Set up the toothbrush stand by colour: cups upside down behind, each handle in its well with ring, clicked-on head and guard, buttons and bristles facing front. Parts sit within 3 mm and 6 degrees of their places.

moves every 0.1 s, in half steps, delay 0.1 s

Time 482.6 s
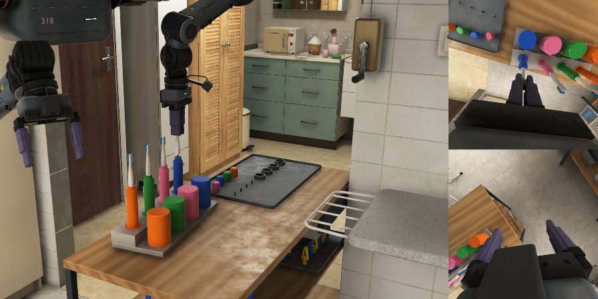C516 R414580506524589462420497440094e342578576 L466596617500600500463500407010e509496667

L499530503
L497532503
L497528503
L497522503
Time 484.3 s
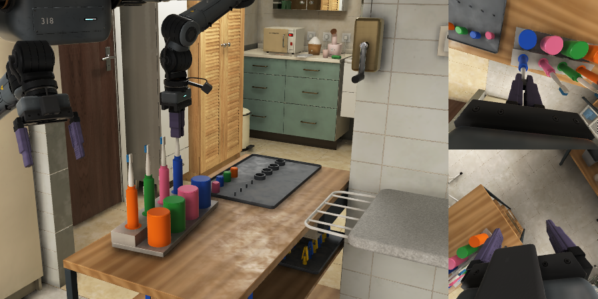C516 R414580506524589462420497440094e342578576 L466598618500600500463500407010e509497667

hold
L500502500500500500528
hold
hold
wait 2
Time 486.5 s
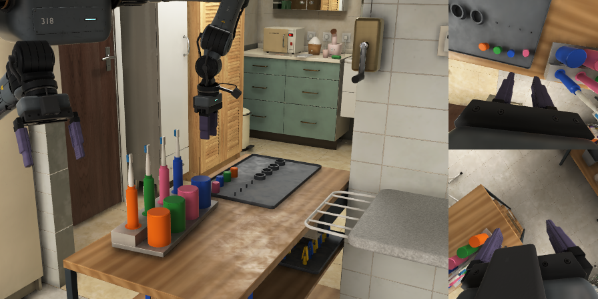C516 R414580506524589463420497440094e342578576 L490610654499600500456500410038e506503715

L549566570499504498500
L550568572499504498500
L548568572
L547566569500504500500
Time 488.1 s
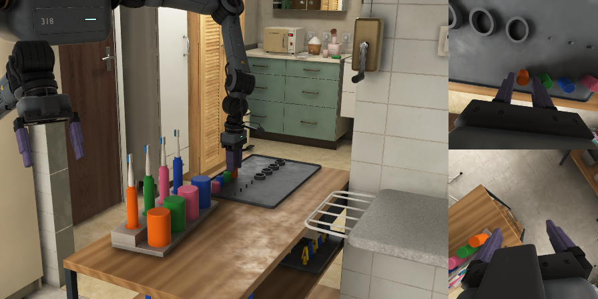C516 R414580506524589462420497440094e342578576 L508645680500600500452500412038e501514722

L501510502
hold
hold
L500500500500502500485
hold
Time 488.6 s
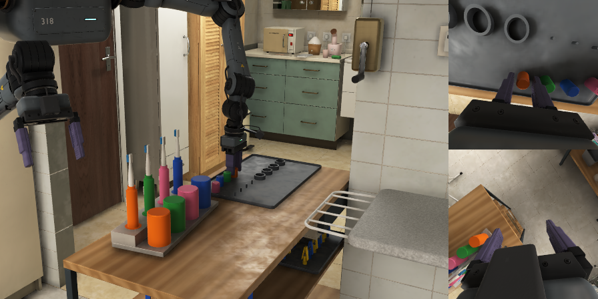C516 R414580506524589462420497440094e342578576 L508647681500600500452500412038e501514722

hold
hold
hold
hold
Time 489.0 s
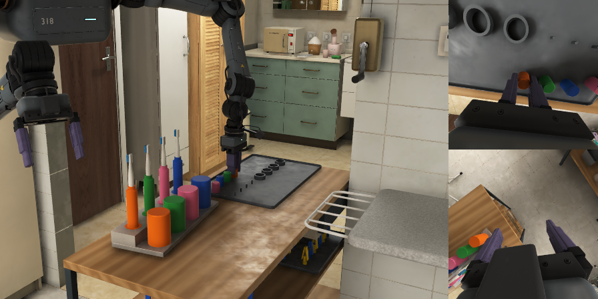C516 R414580506524589462420497440094e342578576 L508647681500600500452500413025e501514722

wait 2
L500474500500498500500
L505446496
L523432475
L534436450500498500500
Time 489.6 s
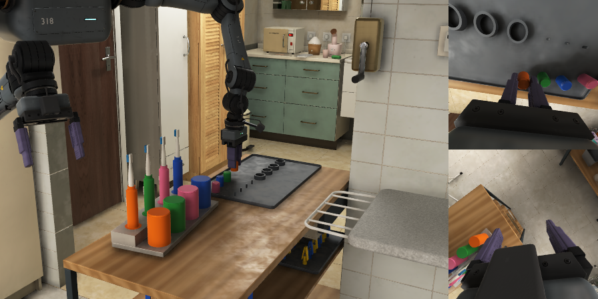C516 R414580506524589463420497440094e342578576 L510637679500600500452500412025e500510726

L525450424
L505462410500498500500
L480464405500498500500e525498438
L465460410500498500500
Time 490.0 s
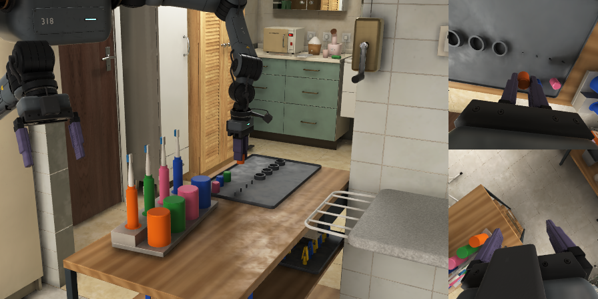C516 R414580506524589462420497440094e342578576 L511627660500600500454500411025e505509716

L456458414500498500500
L450458416
L448456416500498500500
L449456418500496500500
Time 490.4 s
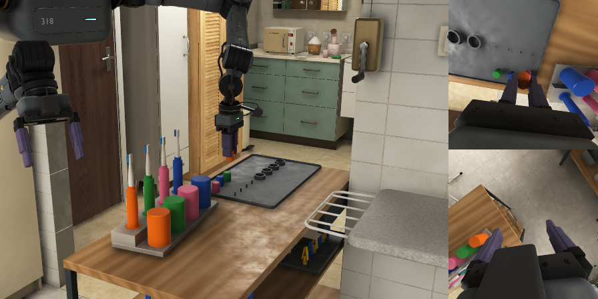C516 R414580506524589462420497440094e342578576 L501618642500600500455500411025e508509703

L447456419
L445456419501498502500e510486418
L445456419
L445454419500498500500
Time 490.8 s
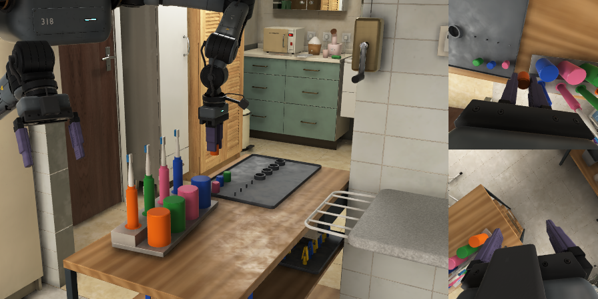C516 R414580506524589462420497440094e342578576 L489608624500600500457500410025e510507686

L442456423
L441456421500498500500e490466402
L443454420e482458398
Re500498500 L446454421501498502500e476452405
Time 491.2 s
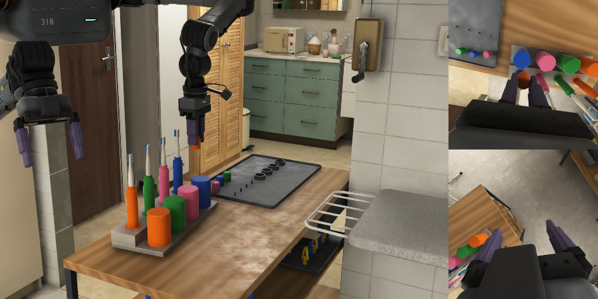C516 R414580506524589462420497440094e342578576 L476598606501600500458500409025e508501665

L441458421501498502500e470456407
L442458423500498500500e460454408
L441456421e456452414
L443460420500498500500e448448416
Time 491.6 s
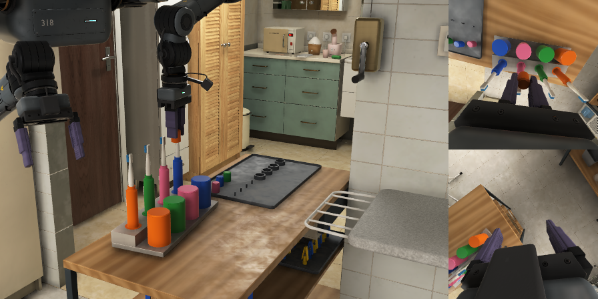C516 R414580506524589462420497440094e342579576 L465589591500600500459500409025e503493650

L441462419e443460420
L441464419500498500500e441476427
L441466419498496501500e437474433
L441472421e426470432
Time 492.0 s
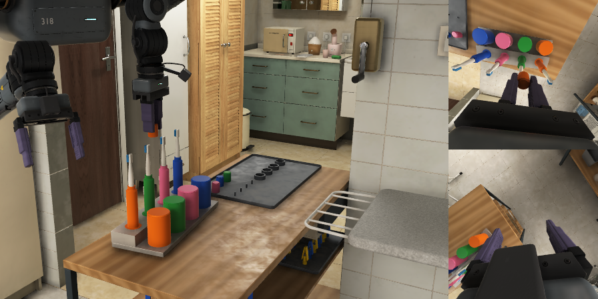C516 R414580506524589462420497440094e342578576 L450580571500600500462500408025e487483628

L451484432500498500500e437484445
L464498449e450502458
L478508472
L489512487
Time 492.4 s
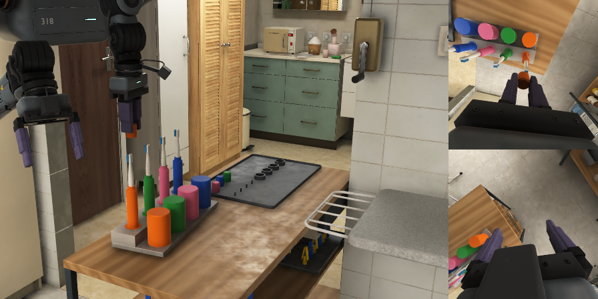C516 R414580506524589462420497440094e342578576 L442579560500600500462500407025e475482619

L498510494
hold
hold
hold
L500516500
